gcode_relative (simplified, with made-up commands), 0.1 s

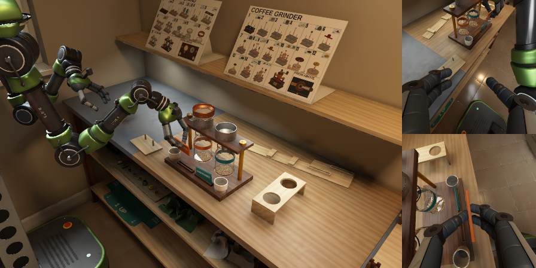R 467 -530 998, -1 -56 -83, -100 8 -4, 0, tips 0 -7 144, 12 8 146, -12 9 146. L 347 -157 1064, 38 -60 -71, -85 -52 -1, 62, tips 0 40 146, 12 -39 146, -12 -39 146. Base. Camera -130 -1288 1623, 58 63 -52, 74 -67 0

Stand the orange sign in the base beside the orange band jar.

T1 G91 G1 X7.0 Y7.6 Z-20.0 A0.3 B1.2 C0.2 S0.1
T2 G91 G1 X0.0 Y0.0 Z0.0 A0.0 B0.0 C0.0 S62.5
